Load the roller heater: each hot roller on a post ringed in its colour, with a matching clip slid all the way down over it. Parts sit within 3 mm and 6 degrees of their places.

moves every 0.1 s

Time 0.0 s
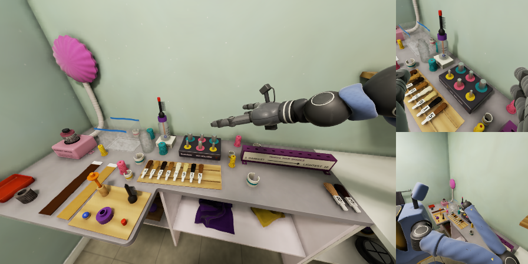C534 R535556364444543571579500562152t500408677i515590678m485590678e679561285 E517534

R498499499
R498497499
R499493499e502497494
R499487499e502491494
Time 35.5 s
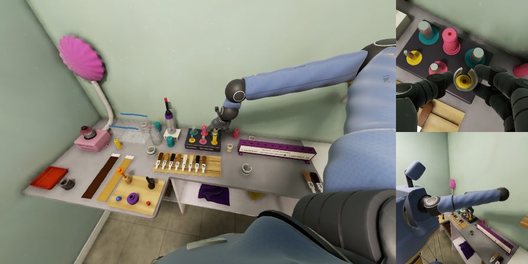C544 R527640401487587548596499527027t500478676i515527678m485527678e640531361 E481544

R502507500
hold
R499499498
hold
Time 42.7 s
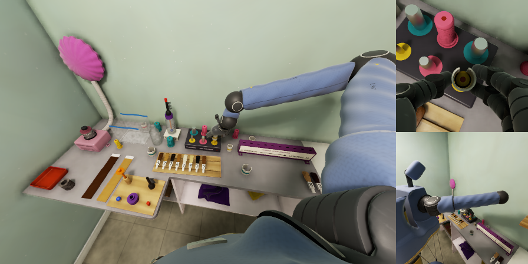C544 R529654402488587548596499527025t500476676i515523678m485523678e640539363 E481544

Rt500520492i500482494m500484494
hold
R499500498
R499501498
R499506498
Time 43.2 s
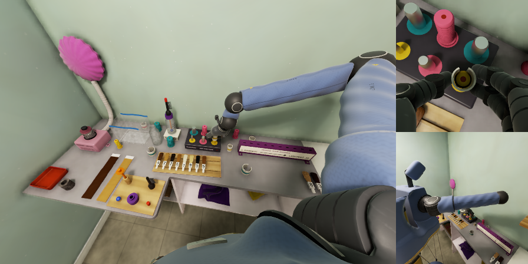C544 R529655402488587548596499527025t500476676i515523678m485523677e640539363 E481544

R499511498
R499515498
R499516498
R500515498
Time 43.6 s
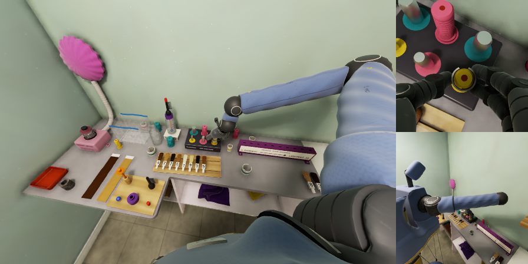C544 R529660402488587548596499527025t500476676i515523678m485523677e640542363 E481544

R500512498e503508499
R499507498e502505500
Re503502498
R499502498500500500500
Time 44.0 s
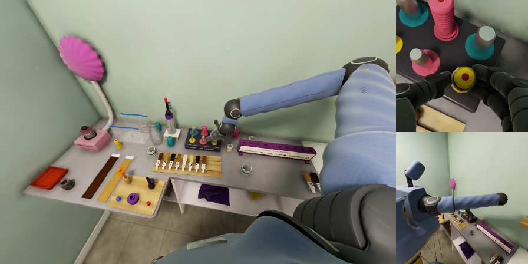C544 R529663402488587549596499527024t500476676i515523678m485523677e639543364 E481544

hold
Rt500515495i500487496m500488497
Rt500505499i500495499m500496499
R500501498t500499500i500501500m500501500
Rt500498500i500502500m500502500
Rt500497500i500503500m500503500
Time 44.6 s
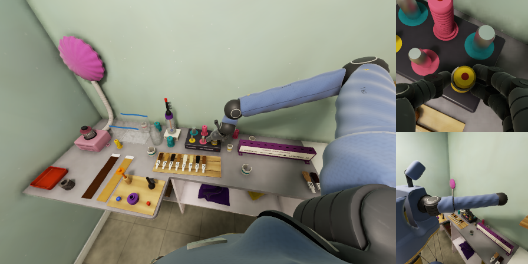C544 R529663402488587548596499527029t500473676i515525679m485524677e639543364 E481544

Rt500497500i500504500m500504500
Rt500487500i500513500m500513501
R498497498t500482500i500519500m500519501
R498496499
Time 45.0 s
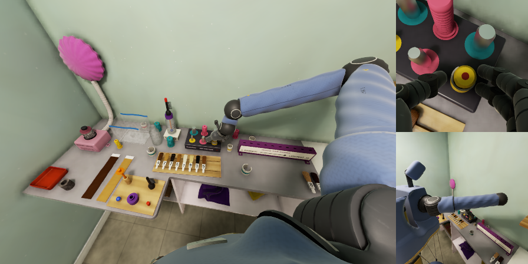C544 R529663402488587548596499527051t500462677i515536679m485536678e639543364 E481544

R499490499i500509499
R499481499
R498468499
R496459499e505481494
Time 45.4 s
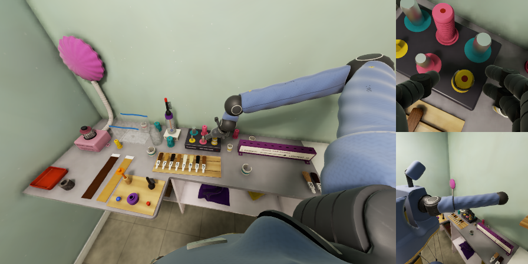C544 R528656402487587549596499527068t500454676i515545678m485545678e640540363 E481544

R486460500501498500500e496479500
R474468501501497500500
R461482503501496500500
R452494504502495500500
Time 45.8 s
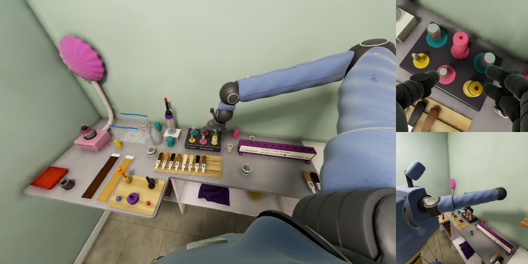C544 R518642403485586549595499531068t500454676i515545678m485545678e632531367 E481544

R449502504502494501500e459499525
R450505502502494501500e462501522
R451505502502494501500e463504520
R451505502502493502500e466507517
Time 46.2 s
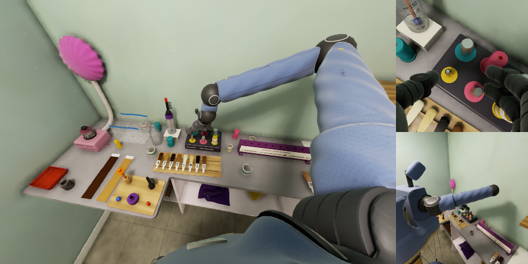C544 R500644404481585550593499538068t500454676i515545678m485545678e613531378 E481544

R450506503502493502500
R450506503502493502500
R450506503502494502500
R450506503502494502500
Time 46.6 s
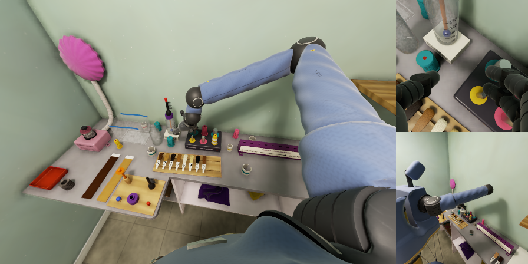C544 R475648406474583549588500548068t500454676i515545678m485545678e596534385 E481544

R450506503502494501500e464509511
R452507503502495501500e464510510
R459511502502496502500e471514508
R470516501
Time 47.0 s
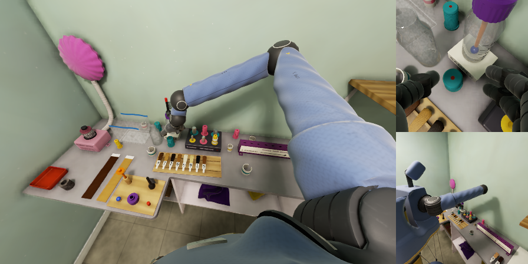C544 R455652408469581549584499554068t500454676i515545678m485545678e579537390 E481544

R485517500
R495514499
R500508499
R500501498500499500500
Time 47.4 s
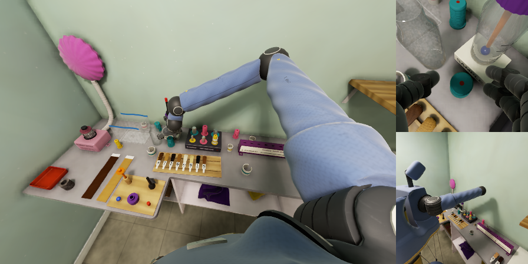C544 R451659408468581549584500554068t500454676i515545678m485545678e576542390 E481544

hold
hold
R499508498t500504500i500496500m500496500
R498517498t500505500i500495500m500495500
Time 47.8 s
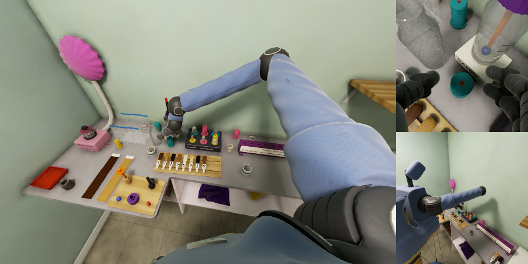C544 R451660408468581549584500555067t500454676i515545678m485544678e576543391 E481544

R499523498t500505500m500495500
R499524498t500505500i500495500m500495500
R500520498t500505500i500495500m500495500
R499513498t500505500i500495500m500495500
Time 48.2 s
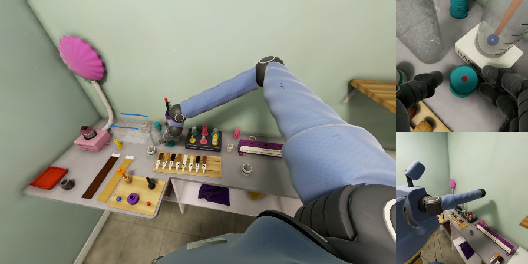C544 R451670408468581549584500555055t500461677i515539678m485538678e575550391 E481544

R499505498t500505500i500495500m500494500
Rt500505500i500495500m500494500
Rt500505500i500495500m500494500
Rt500505500i500495500m500494500
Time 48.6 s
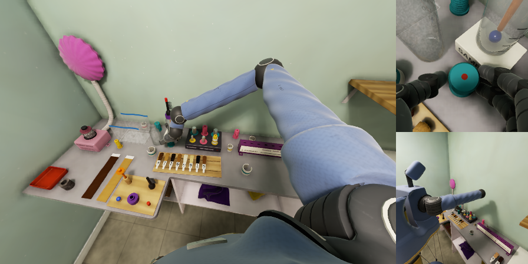C544 R451672408468581549584500555043t500467676i515533678m485532678e574552391 E481544

Rt500505500i500495500m500494500
Rt500499500i500495500m500499500
R500499499t500503499i500499500m500497499
Rt500507498i500497499m500495498
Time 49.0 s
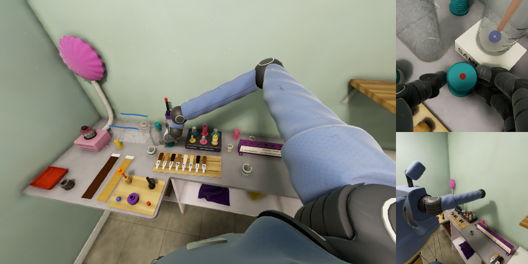C544 R451672408468581549584500555039t500468677i515530678m485529678e575552391 E481544

Rt500512497i500494498m500492498
Rt500512497i500493498m500492498
Ri500492498m500491498
Rt500511497
R499497499
R499489499e501492500
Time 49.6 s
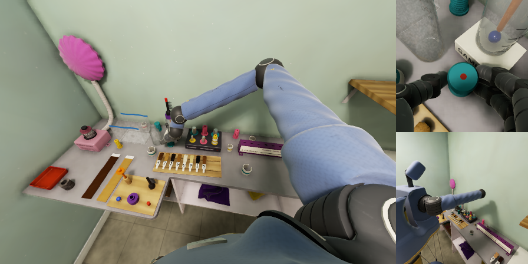C544 R451671408468581549584500555037t500470676i515530678m485528678e575552391 E481544

R500478499
R502463499501502500500
R507453499500504500500
R515450501500506500500e513466495
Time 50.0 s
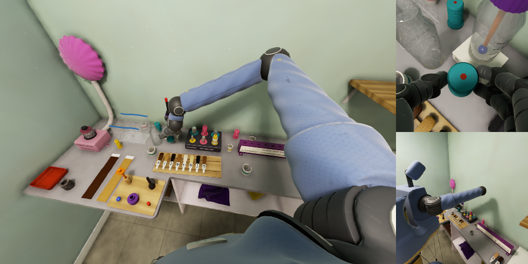C544 R452658408469581550585500553037t500470676i515530678m485528678e576542390 E481544

R523452503500506499500
R532458504500507499500
R539464505499508499500
R546472507499508499500
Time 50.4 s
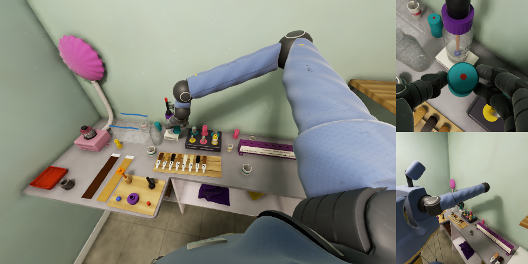C544 R468638411475581553590500543037t500470676i515530678m485528678e587529387 E481544

R549479507500508499500e541486486
R551485507500509499500
R551489506500509499500
R551493507500509499500
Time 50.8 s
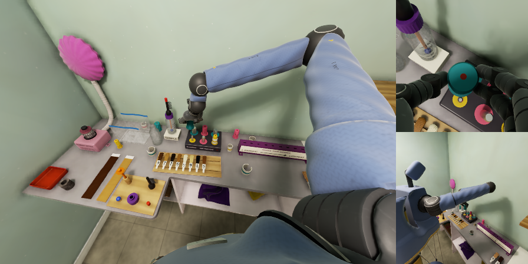C544 R491633414482581555595500531037t500470676i515530678m485528678e605525381 E481544

R551495507499508499500e544502481
R552496507499508499500e544503479
R553496507500508499500e545505477
R552500506500507499500e544508476
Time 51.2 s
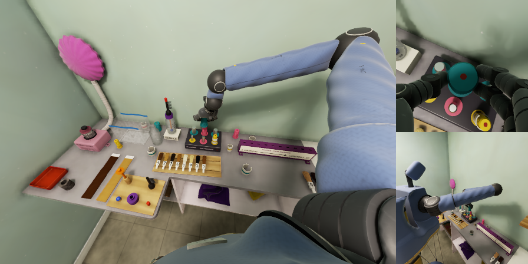C544 R513632418488582556598500520037t500470676i515530678m485528678e623526372 E481544

R549504506500507499500
R544512506500506500500
R534519504500504500500
R520521502500502499500
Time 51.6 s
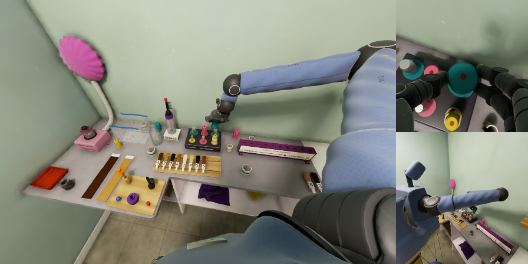C544 R531639421492582557599500513037t500470676i515530678m485529678e638532363 E481544

R507517500
R500508499
R499501498
hold
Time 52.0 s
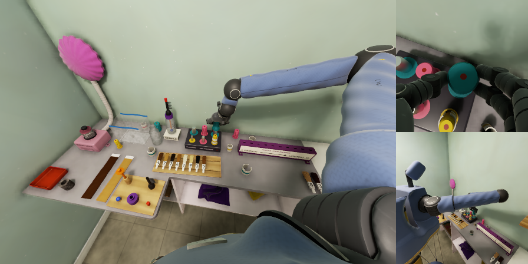C544 R532642421493582557599499513037t500470676i515530678m485529678e640535362 E481544

hold
R499503498502500500500
R498507498503500499500
R498509498503500499500e497504503
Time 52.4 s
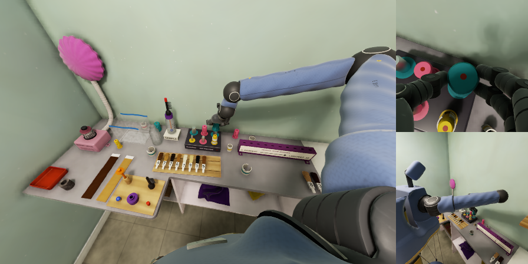C544 R531645421494581559599498513037t500470676i515530678m485528678e639536363 E481544

R498510498
R499512498
R500514498
R500517499
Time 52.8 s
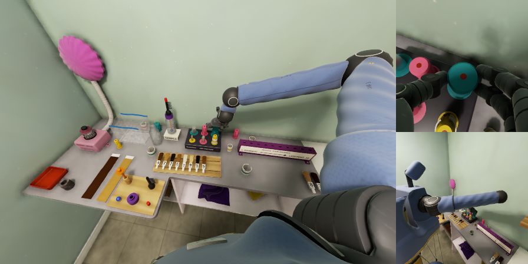C544 R532651421494580559599498513037t500470676i515530678m485528678e638538364 E481544

R500520499
R499518498
R499512498501500500500
R499505498
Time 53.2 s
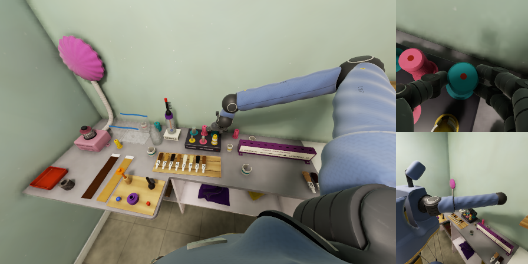C544 R531658421494580560599498513037t500470676i515530678m485528678e637543365 E481544

R500500498
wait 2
R499499499t500508498i500494498m500493498
R499498499t500503499i500498499m500498499
Rt500499500i500501500m500501500
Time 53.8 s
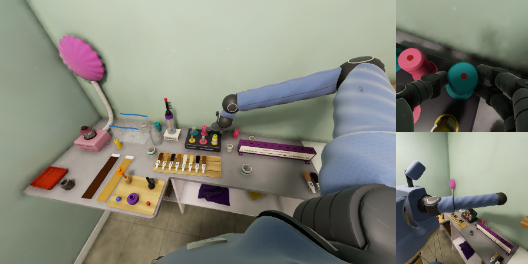C544 R532658421494580560599498513039t500469676i515531678m485529678e637543365 E481544

Rt500498500i500502500m500502500
Rt500497500i500503500m500503500
R499496498t500496500i500504500m500504500
R499488498t500488500i500511500m500513500
R498479498t500484500i500516500m500517500e502490498
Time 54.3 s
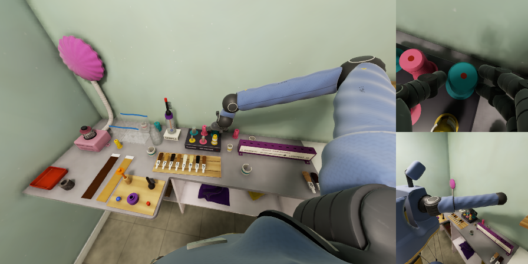C544 R532657421494580560599498513050t500463677i515536678m485535678e638543365 E481544

R492469497500499500500t500486500e498483500
R483465494500498500500
R469471490500496500500t500497500i500503500
R456481486500494499500
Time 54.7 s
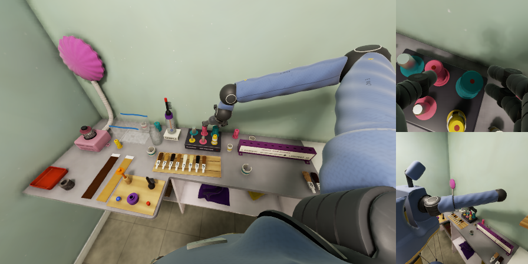C544 R524644419491580560599499517076t500450677i515549678m485548678e633535367 E481544

R449491485499493499500e462491523
R446497484499492500500e461495522
R447502483500491500500e462499520
R448504482500491501500e463502518
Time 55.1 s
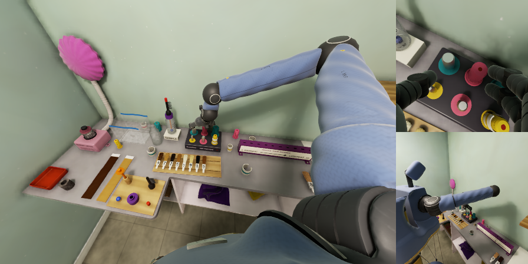C544 R503643412485580558596498528076t500450677i515549678m485548678e615531377 E481544

R448504483500491501500
R448504484500490501500
R447504484499490500500
R448505483499490500500e466506512
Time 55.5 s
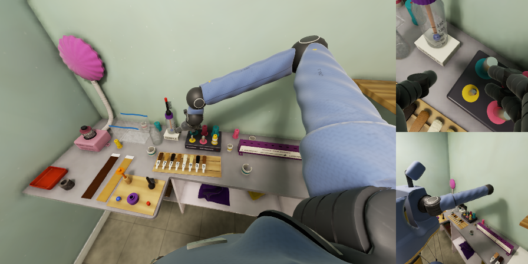C544 R483645407478580555592498539076t500450677i515549678m485548678e596533385 E481544

R448505483500490501500e468506510
R448505483500490501500e469509509
R448505483500490501500e468510508
R448504483500490501500
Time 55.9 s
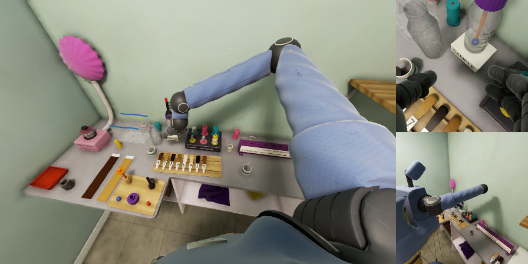C544 R458648399469581550584499554076t500450677i515549678m485548678e579535389 E481544

R449505484500491500500
R449507484499491500500
R449510483499492501500e465513504
R452514485500493501500
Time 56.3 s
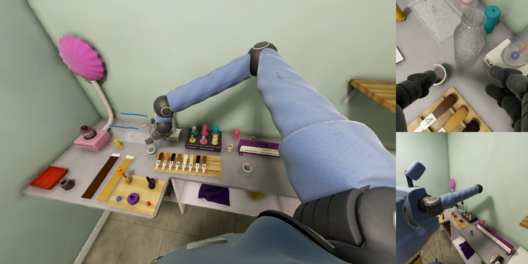C544 R435652392462581545576500564076t500450677i515549678m485548678e561538392 E481544

R459522487500494500500
R469528489500495501500
R484525493
R495519497
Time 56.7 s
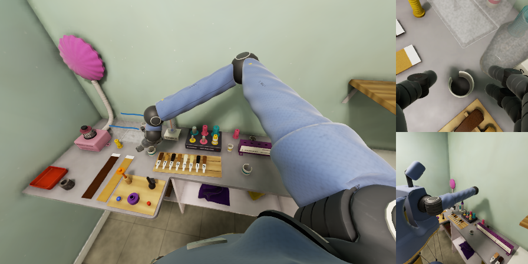C544 R422662388459581542572500569076t500450677i515549678m485548678e549548392 E481544

R500509499
R500502499
hold
hold
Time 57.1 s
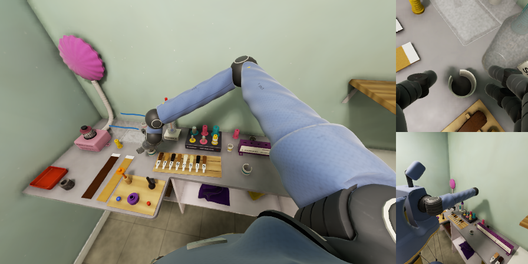C544 R422665388459581542572500570076t500450677i515549678m485548678e549550392 E481544

R500507499t500504500i500496500m500496500
R500515498t500505500i500495500m500495500
R500520498t500505500i500495500m500495500
R499521498t500505500i500495500m500495500
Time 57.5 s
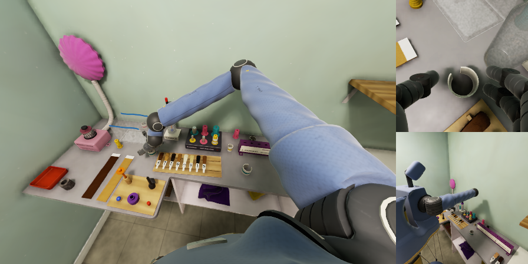C544 R422670388459581542572500570069t500453677i515545678m485545678e549554392 E481544

R500517498t500505500i500495500m500495500
R500512498t500505500i500495500m500495500
R499505499t500505500i500495500m500495500
Rt500505500i500495500m500495500
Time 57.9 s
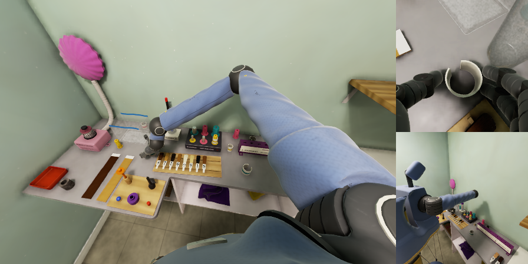C544 R422677388459581542572500570057t500460677i515540678m485539678e549558392 E481544

Rt500505500i500495500m500495500
R500498498500500499500t500505500i500495500m500495500
Rt500505500i500495500m500494500
Rt500501500i500495500m500499500
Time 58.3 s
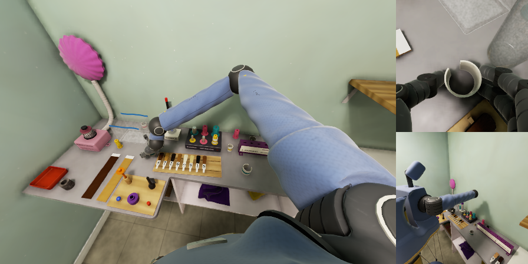C544 R422677388459581542572500570048t500464677i515534678m485535679e548558392 E481544

R499499499t500504499i500497499m500497499
Rt500512497i500492498m500491498
Rt500519494i500487496m500486496
Rt500521494i500486496m500484496
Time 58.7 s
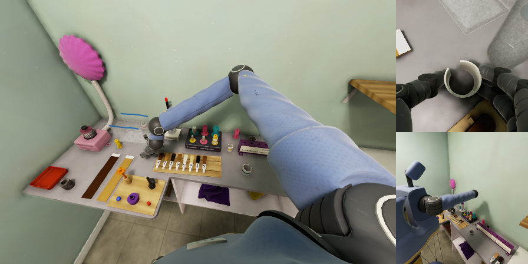C544 R422677388459581542572500570046t500465677i515533678m485534678e548558392 E481544

Ri500485496m500484496
Rt500520494
R500497498
R500489499m500484496e502493500
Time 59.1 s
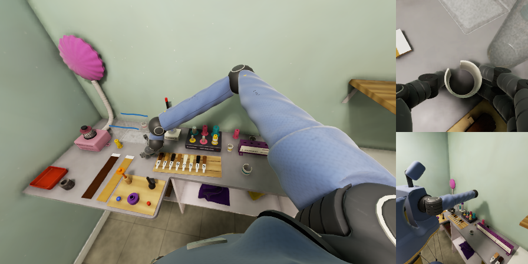C544 R422677387459581542572500570044t500466676i515533678m485533678e548558392 E481544

R501478500e504484502
R507465502500502500500e509476501
R516458503500504500500e515472501
R528460507500506500500e525473500
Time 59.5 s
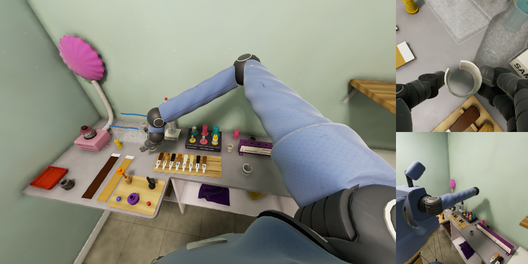C544 R427661389460581544574500567044t500466676i515533678m485533678e552548392 E481544

R538465510500507499500e533474498
R543471512500507499500e538477497
R545478513499508499500
R548482514499509499500
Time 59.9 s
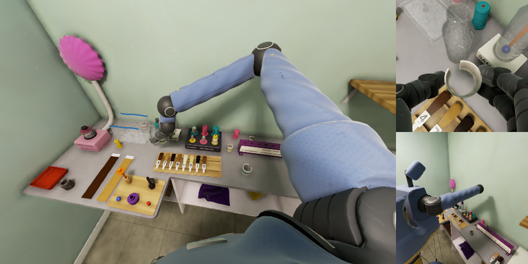C544 R446651395466581547581501558044t500466676i515533678m485533678e567538391 E481544

R549485514500509499500
R549487514500510499500e541488492
R549489514500510499500
R549490513500510499500
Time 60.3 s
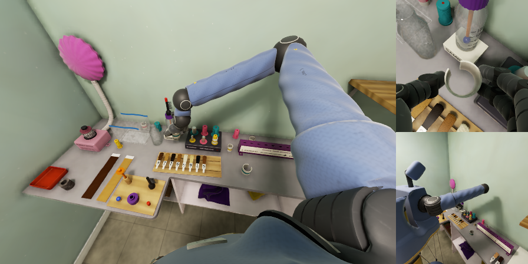C544 R468645402473582551589500546044t500466676i515533678m485533678e585533388 E481544

R550491513499510499500
R550492514499510499500e541496487
R550492514500510499500e542494485
R549491514500509499500
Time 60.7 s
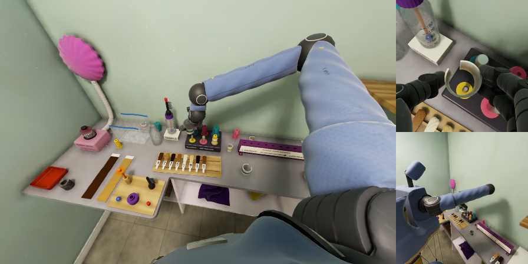C544 R490642409481582554594500533044t500466676i515533678m485533678e603531382 E481544

R549491513499509499500
R550491514499509499500
R549492514500508499500e543500478
R550492514500508499500e543501476
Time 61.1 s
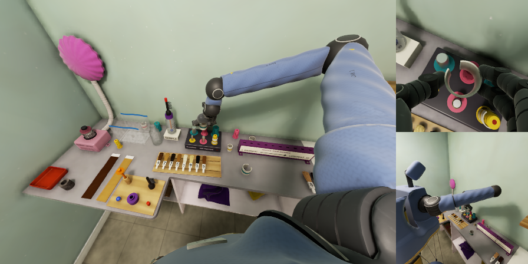C544 R512639415488583555598500521044t500466676i515533678m485533678e621530374 E481544

R549492514500507499500e542504475
R544497512500506499500e539508476
R538503510500505499500e532509479
R523508506
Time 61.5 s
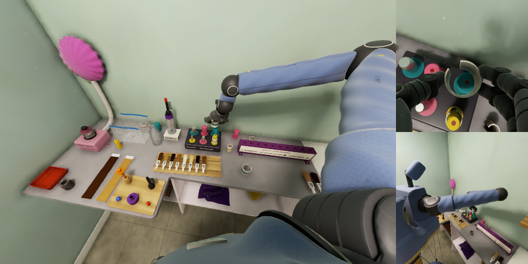C544 R530640421493583555599500513044t500466676i515533678m485533678e637532364 E481544

R510510502
R502507500
hold
hold
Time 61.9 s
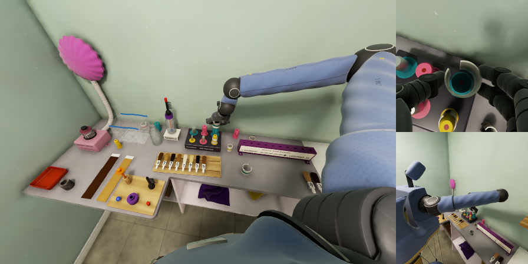C544 R532643422493583555599499513044t500466676i515533678m485533678e639534363 E481544

hold
R499503498
R499508498
R499510498
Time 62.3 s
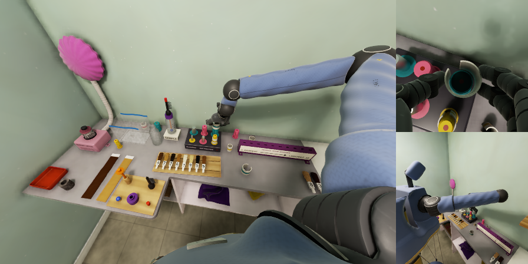C544 R532645422493583555599499513044t500466676i515533678m485533678e639536363 E481544

R499510499
R499512498
R499515498
R499519498
